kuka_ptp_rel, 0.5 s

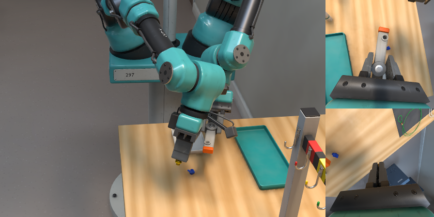R joints -13 68 39 137 -67 -45, 849 -56 142, 32 -28 -91, 88 -28 39, 3. L joints -12 46 93 108 -15 -123, 707 43 117, 62 -16 -77, -26 -97 0, 32. Camera 1777 -190 868, -84 8 -54, 8 100 2

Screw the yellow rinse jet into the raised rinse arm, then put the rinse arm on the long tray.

R: PTP_REL {A1 0.03, A2 -1.33, A3 0.30, A4 20.24, A5 -11.14, A6 -10.85}
R: GRIP(0.0)
L: GRIP(0.0)
